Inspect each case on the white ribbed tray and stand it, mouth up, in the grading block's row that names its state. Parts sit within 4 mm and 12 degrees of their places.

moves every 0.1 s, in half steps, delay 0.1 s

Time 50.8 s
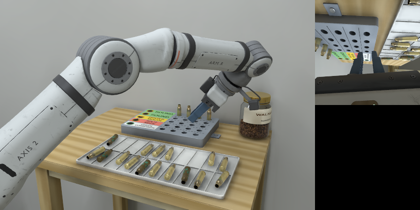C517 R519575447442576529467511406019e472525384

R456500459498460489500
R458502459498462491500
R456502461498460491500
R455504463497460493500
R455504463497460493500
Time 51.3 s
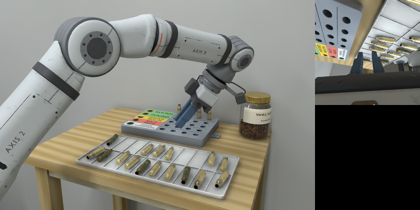C517 R508575436442581508503512401019e463517383

R456506461499460494500
R455506463499460496500
R455506465497460495500
R457508465497460497500
R455510465497458497500
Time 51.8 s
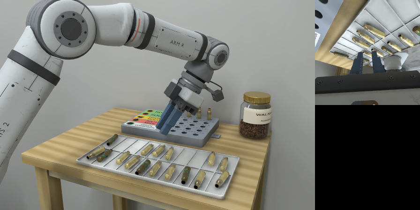C517 R497577427448584487538509408019e453509381

R455514465496458499500
R456516467494460499500
R460516470494460499500
R465518473494460499500
R472520479492460498500
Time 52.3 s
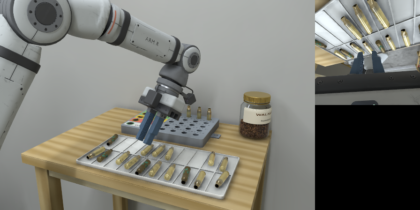C517 R486580418457584466569506427019e443503379

R479520485490462498500
R487516493492466498500
R495512497495472497500
R500508498497482497500
hold
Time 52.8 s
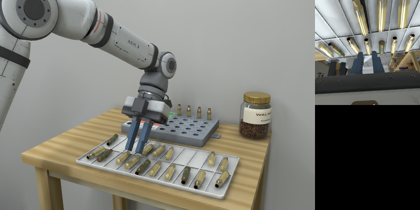C517 R481585414472582450588501452019e438502381

R500500500
hold
R498500500
R500508500
R500516500
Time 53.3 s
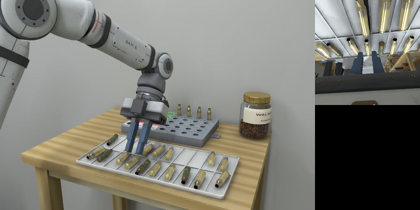C517 R481585414475582448589500455019e438502381

R500520500
R500518500
R500514500500502500500
R500508500
hold
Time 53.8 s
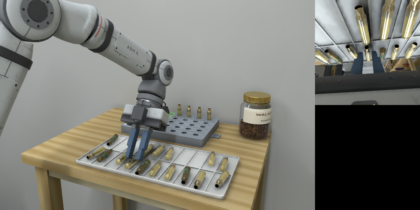C517 R481590414474582448589500455019e439503383

hold
R500500500500500500490
hold
hold
hold
hold
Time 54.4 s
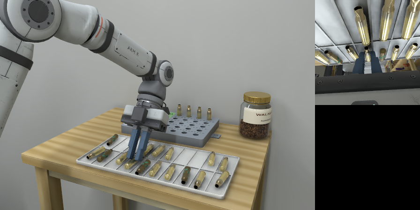C517 R481590414474582448589500454012e439503383

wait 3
R500490500506498499500
R501478504513496497500
R505466512526492496500
R513462524534490494500
R522460538539488493500
R529460552539488493500
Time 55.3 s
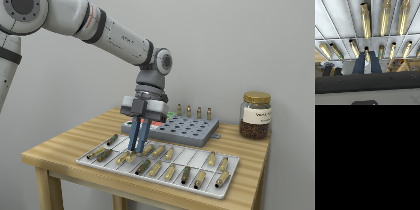C517 R482584417478590461591504459012e435499377

R534466564539488493500
R537472568541490493500
R536478572541490493500
R536482572541488493500
R538488575539488493500
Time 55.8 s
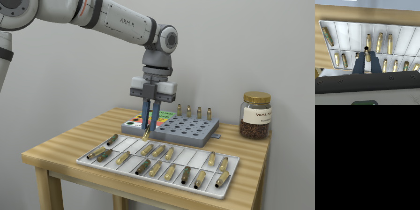C517 R491576433487599493595511471012e433498374

R538492575539488493500
R536494574541490493500
R536496574541490491500
R536496574541490491500
R533500576541488493500
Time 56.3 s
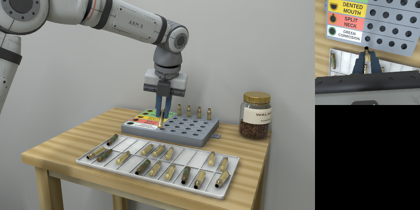C517 R500574452492596526598512485012e437500375

R531504577541488493500
R531506575541488493500
R528508572541490493500
R524510565541490493500
R516512555541488493500
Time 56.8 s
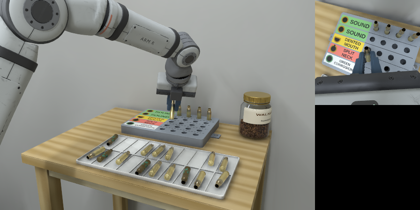C517 R509575471493582557600509499012e444504379

R508512545539488493500
R503512531536490494500
R501508521530492495500
R500504508517496496500
hold
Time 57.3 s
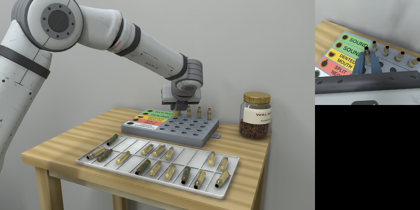C517 R511578482491560580599501510012e449507382

hold
R500500500
hold
R500504500
R500508500
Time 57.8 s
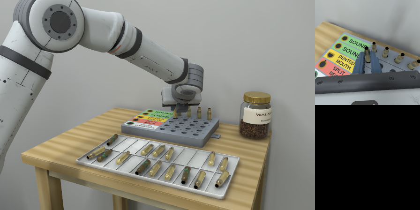C517 R511578482491558581599500511012e449507382

R500512500
R500512500
R498510500
R500510500
R500510500
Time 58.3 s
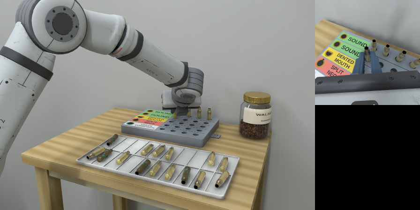C517 R511581482491558581599500511012e450508382

R500510500
R500510500
R500510500
R500510500
R500508500500500500510
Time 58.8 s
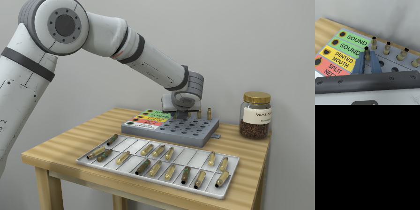C517 R511583482491558581599500511012e451508383

R498504500500500500507
hold
hold
hold
hold
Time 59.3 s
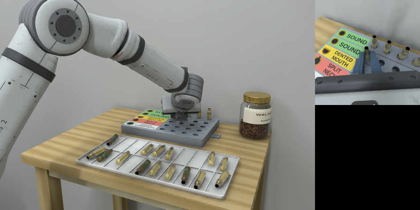C517 R511584482491558581599500511012e451509383

hold
hold
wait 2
R500492490500502502500
R499484477498504501500
R495476462493510503500
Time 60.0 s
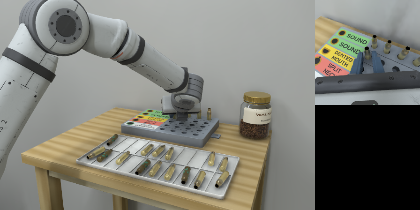C517 R511584482491558581599501510019e451508383

R487470452489516502500
R472468438489518504500
R458470426489518504500
R446476424486518505500
R438482426486518505500
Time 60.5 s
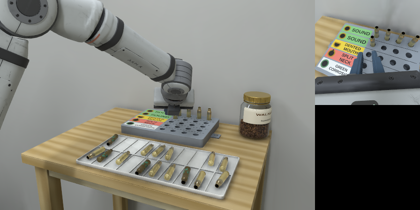C517 R506577468500564577600503497019e439499372

R431488428486518505500
R426494429489518504500
R425498433489518504500
R423502434486516505500
R423506436486516505500
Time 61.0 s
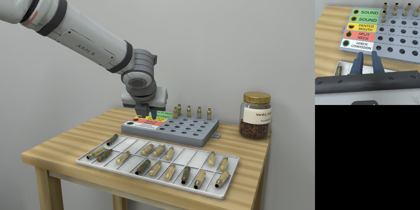C517 R488574450510572569598506480019e418491356

R422508438486518505500
R420512440486518505500
R421516442486518505500
R429522446488518505500
R435526454488518505500
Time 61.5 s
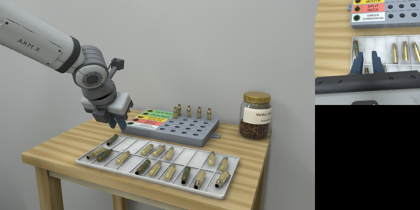C517 R468577434517580558593506464019e399491340

R447528463486518505500
R459528474486518505500
R475526484489516504500
R487522493493514504500
R497512497495508503500
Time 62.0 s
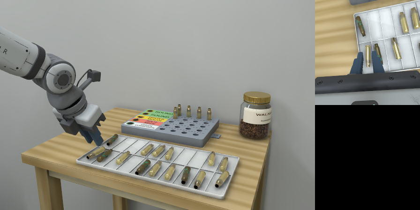C517 R456584425523586546586505450019e394492330

hold
hold
hold
R500508500
R500518500
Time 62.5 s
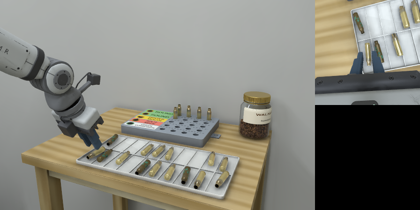C517 R455585425523587544584504447019e395492330

R500522500
R500518500
R500514500
R500510500
hold
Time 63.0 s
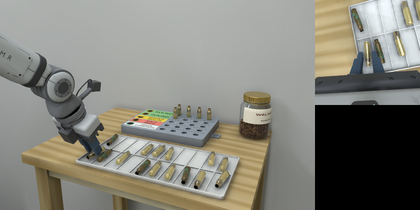C517 R455590425523587544584505447019e397492333

hold
R500498500500500500490
hold
hold
hold
hold
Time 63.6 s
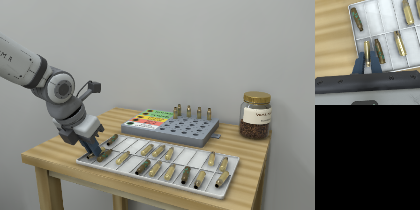C517 R455590425523587544584505447013e397492333

hold
R500492500499504504500
R501482502497508512500
R509474506495514519500
R518468510495520528500
R530466520495522532500
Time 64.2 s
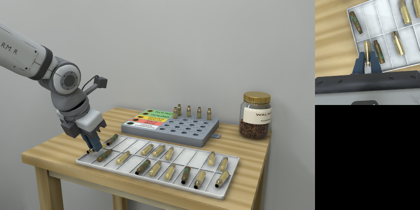C517 R456586426518590540580511440012e397491334

R539468526495524532500
R548472532493524531500
R549476534493522531500
R551480535493522531500
R553484535495524530500
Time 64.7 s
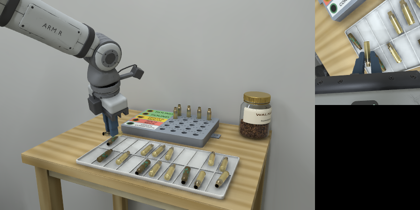C517 R467579433499594533560527425012e407490348

R553486535495524530500
R553488537495522530500
R553490537493522531500
R552492539493524531500
R553494537495524532500
